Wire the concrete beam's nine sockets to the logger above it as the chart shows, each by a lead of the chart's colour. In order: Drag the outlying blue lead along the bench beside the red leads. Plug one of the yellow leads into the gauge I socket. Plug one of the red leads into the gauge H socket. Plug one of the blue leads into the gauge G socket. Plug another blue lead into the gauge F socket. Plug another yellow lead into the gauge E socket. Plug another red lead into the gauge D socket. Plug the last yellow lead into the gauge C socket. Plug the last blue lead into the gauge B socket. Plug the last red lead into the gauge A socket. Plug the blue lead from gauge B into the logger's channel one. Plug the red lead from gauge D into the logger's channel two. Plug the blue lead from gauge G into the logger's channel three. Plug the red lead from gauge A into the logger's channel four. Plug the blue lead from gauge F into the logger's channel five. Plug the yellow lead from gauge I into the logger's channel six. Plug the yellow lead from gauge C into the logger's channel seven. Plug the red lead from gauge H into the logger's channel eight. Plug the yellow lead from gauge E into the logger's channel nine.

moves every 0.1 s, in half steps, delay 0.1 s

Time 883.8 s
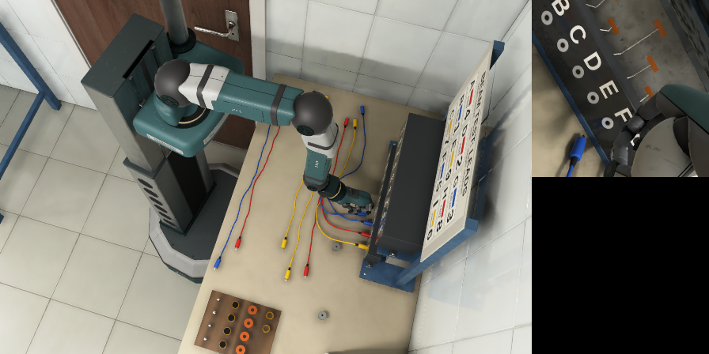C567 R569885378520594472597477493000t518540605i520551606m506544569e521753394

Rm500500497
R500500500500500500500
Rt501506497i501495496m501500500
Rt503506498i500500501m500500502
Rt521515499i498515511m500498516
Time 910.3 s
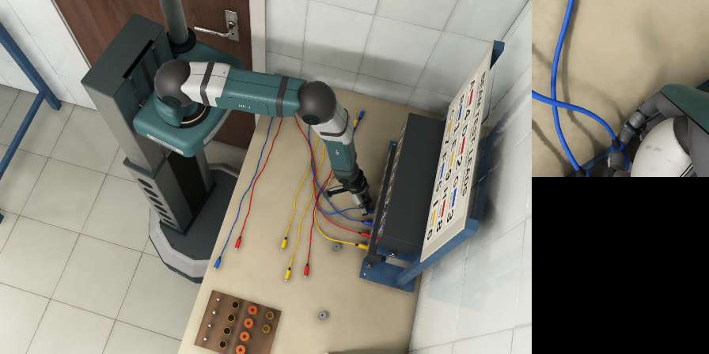C567 R577891380538562431527564572003t517534606i519558608m506545562e523756402

R514498495t501508496i501490494
R512498495t501510495i502488493
Rt500512494i503487492
Rt500514493i503485491
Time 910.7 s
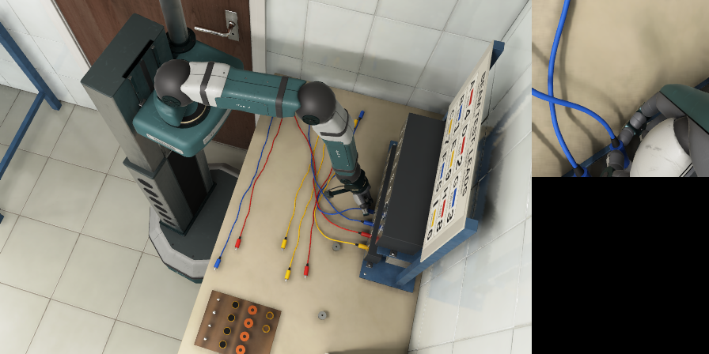C567 R578891380538562431526564572003t519534606i518558607m506545562e523756402

Rt500515492i503484490
hold
R512496495
R514496495
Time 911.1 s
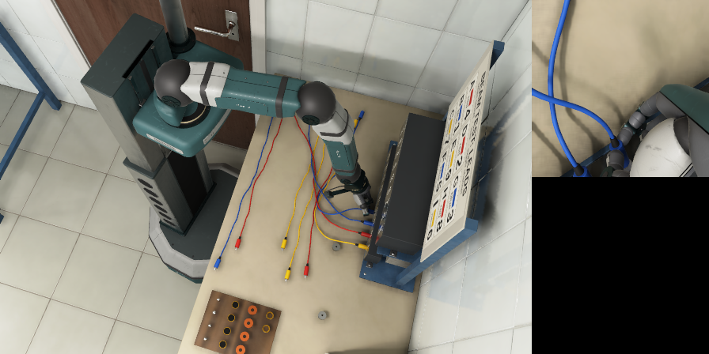C567 R578891380538562431526564572003t519534606i519558607m506545562e523756402

R516496494
R519496493
R519496491
hold
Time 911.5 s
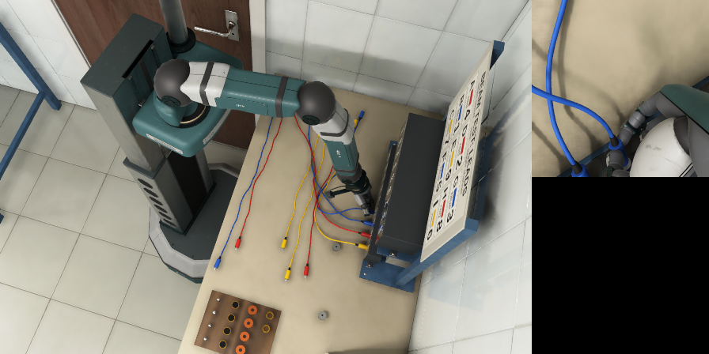C567 R579891380538562431526564572003t519534606i519558607m506545562e524756402

hold
hold
R505498497t500510495i501489494
R500498500t500502499i500497499
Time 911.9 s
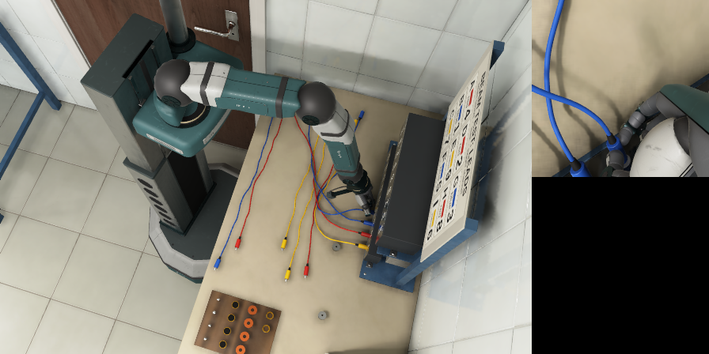C567 R579891379538562431526564572003t519534606i519558607m506545562e524756402

R500498500t500498500i500501500
R498500499500500500500t500496500i500504500
R496502499t500495501
R492506500t500498500i500503500
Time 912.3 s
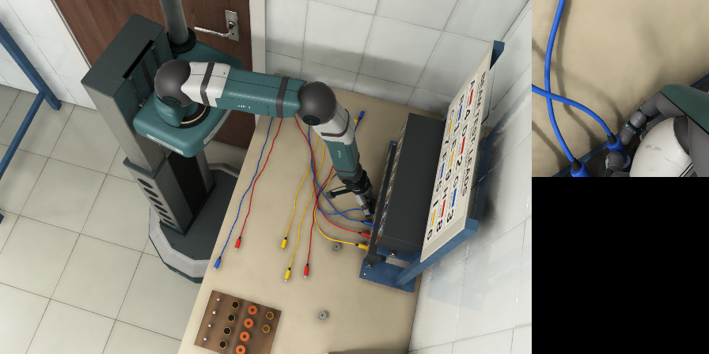C567 R579891379539562431527564572007t519531606i518560607m506545562e524756402

Ri500502500m500499505
Rt499501500m500499506
Ri499502500m500500506
Rt499505500i500495500m500500508
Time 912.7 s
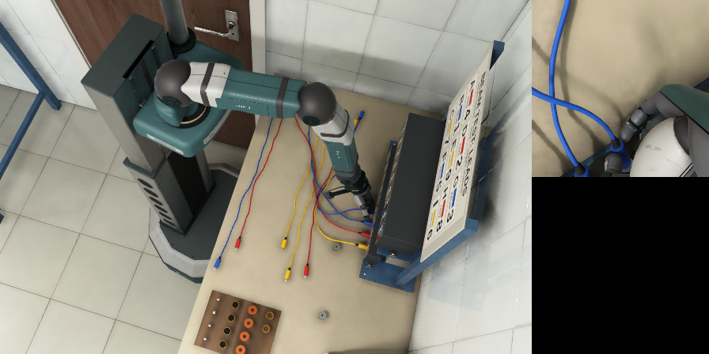C567 R578891379538562431527564572008t518530606i518563608m506544567e524756402

Ri500495500
Rt500505500
Rt500498500i501495500
Rt500503497i501495497m500500499
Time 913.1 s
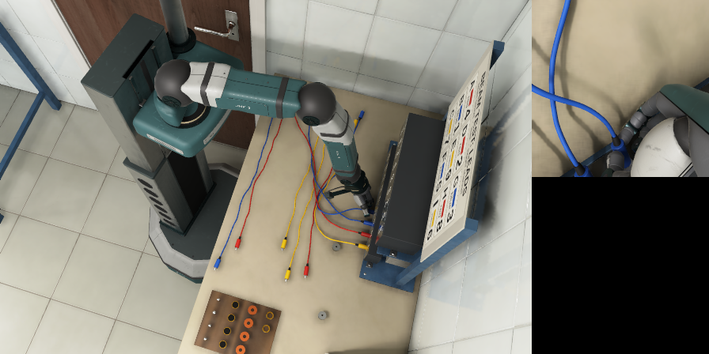C567 R578891379538562431527564572003t518534607i518560608m506544574e524756402

Rt501510494i502489494m500500497
Rt502517491i503487491
Rm500500497
Rt502517491i503484490m500500497
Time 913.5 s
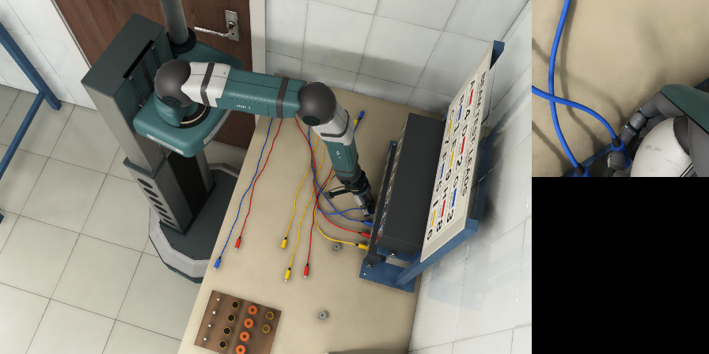C567 R578891380538562431526564572002t518534606i518558608m506544571e524756402

Rm500500497
Rm500500497
Rm500500497
hold
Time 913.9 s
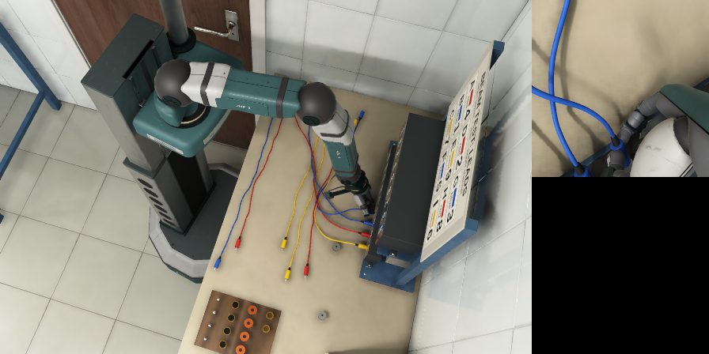C567 R578891379538562431527564572002t518534606i520558608m507544567e524756402

R502500499499500502500m500500497
R507498498500500506500
R511496497502500507500
R516496496m500501498
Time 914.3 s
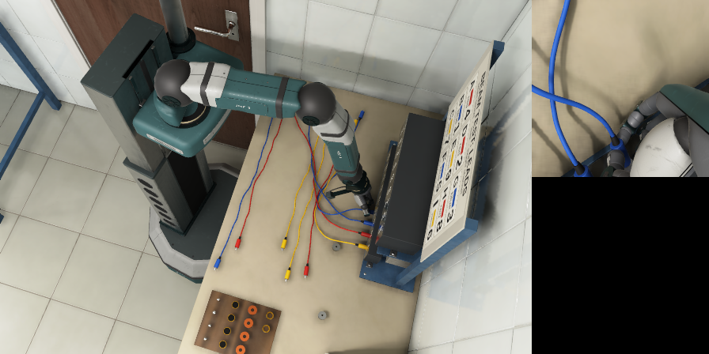C567 R578891379537563432525564573001t519534606i520558608m507544564e524756402

R518496495
R521494493
R521494493
hold
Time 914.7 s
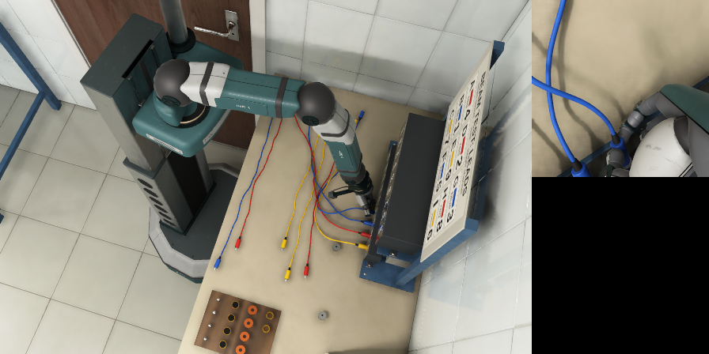C567 R580891379536564432524564573002t519535605i520558608m507545563e523756402

R512496495
hold
hold
R505498497t500508496i500491495
R498500499t500501500i500499500
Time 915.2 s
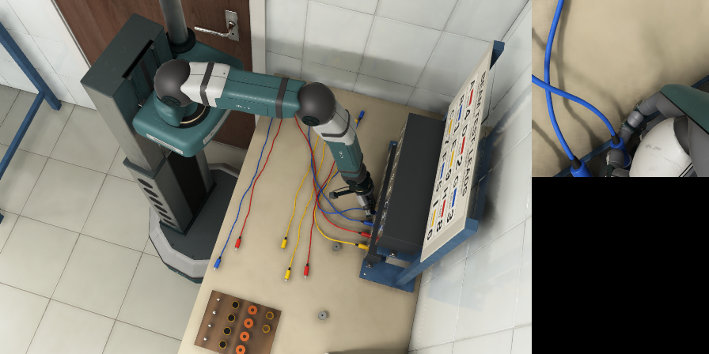C567 R580891379536564432524564573002t519535605i520558608m507545563e524757402

R498500501500500500500t500498501i500502500
R495498503t500496501i500504500
R487488509500498500500t500493500i500509499m500499503
R475474514501500498500t499492500i499508499m500499507
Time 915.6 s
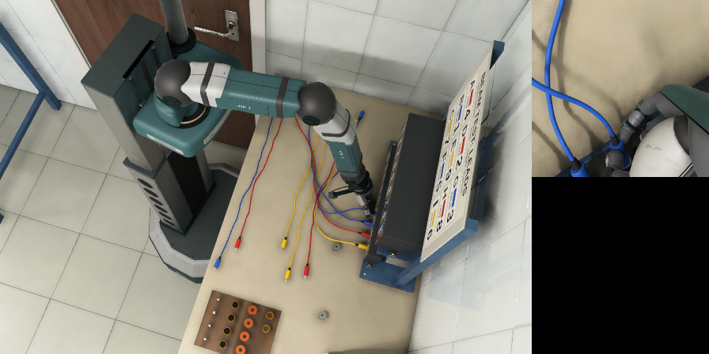C567 R579891379536564432524564573005t519532606i520560608m507545563e524756402

R455460506504512495500t498497500i498505500m500498507
R431452494509526490500i498501500m500499507
R416452479512538485500i499499500m500500505
R413458468515546481500
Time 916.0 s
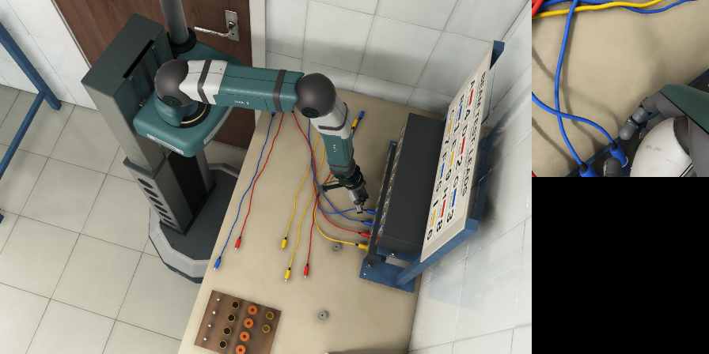C567 R570883381533564431533561572013t517527606i518567608m507543570e522746402

R414470464518550480500m500501502
R418480467518552480500
R420490468518550478500
R420498468516550478500
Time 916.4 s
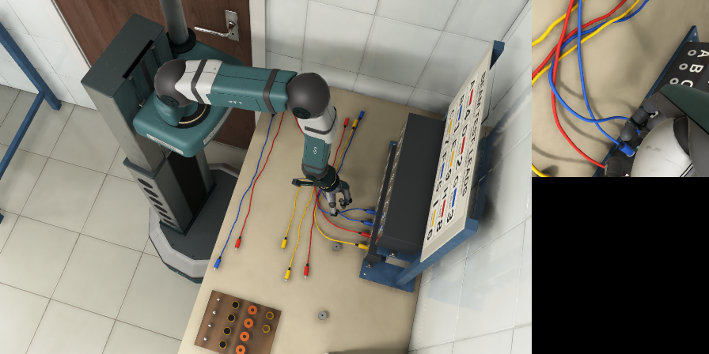C567 R551876375517570430565545561013t517527606i518567607m507544574e517737396

R419504470516550478500
R421506470516548478500
R419510470515548475500
R417514469515548475500
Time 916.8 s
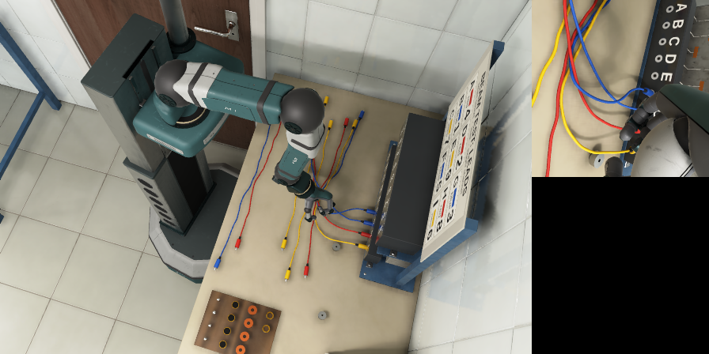C567 R534877369505577436589525537013t517527606i518567607m507544574e514739386

R418518465515548477500
R421522462512546478500
R430526460509540484500
R443528460506534487500
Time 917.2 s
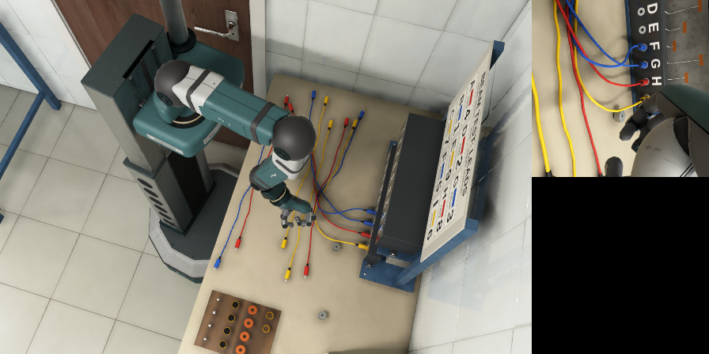C567 R517881363498583444600506504013t517527606i518567607m507544574e509748374

R462528463502522492500
R479524471501512498500
R492514483
hold
